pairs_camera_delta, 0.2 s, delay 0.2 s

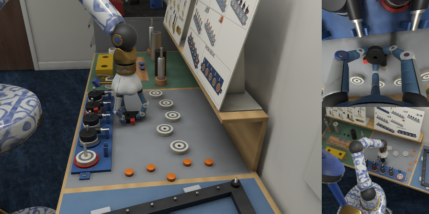R -103 28 892, -1 88 48, 49 -41 77, 40, tips 0 -27 146, 24 14 146, -25 15 146. Base. Camera 479, 1 -87 -49

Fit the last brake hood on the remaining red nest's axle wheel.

position x=-15 y=-12 z=-57 grip=-15 thumb thumb_x=+0 thumb_y=+15 thumb_z=-6 index index_x=-19 index_y=-11 index_z=-9 middle middle_x=+19 middle_y=-11 middle_z=-9
